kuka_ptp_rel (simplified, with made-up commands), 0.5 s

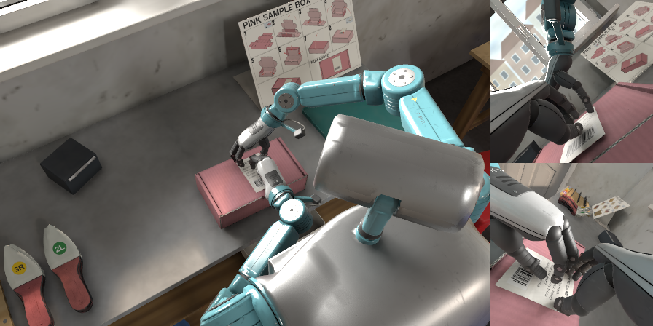R joints 92 29 -107 78 121 -40 -45, 528 -69 870, -7 5 -100, 23 97 3, 44, tips 15 18 124, 21 76 125, 4 76 125. L joints 26 -1 -66 97 -54 -71 70, 484 -68 874, 65 -3 -76, -76 3 -65, 8, tips 16 -37 123, 21 -61 126, 4 -61 125. Torso joints 295. Base. Camera -98 326 1931, 49 -29 -82, -51 -86 0

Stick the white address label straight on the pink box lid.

R: PTP_REL {A1 0.01, A2 -0.04, A3 -0.07, A4 0.08, A5 -0.07, A6 0.08, A7 0.14}
R: GRIP(45.4)
L: PTP_REL {A1 -4.93, A2 5.98, A3 -2.27, A4 14.39, A5 0.36, A6 -3.43, A7 -5.33}
L: GRIP(18.2)
L: SET_thumb({thumb_x -0.8, thumb_y 4.6, thumb_z 1.3})
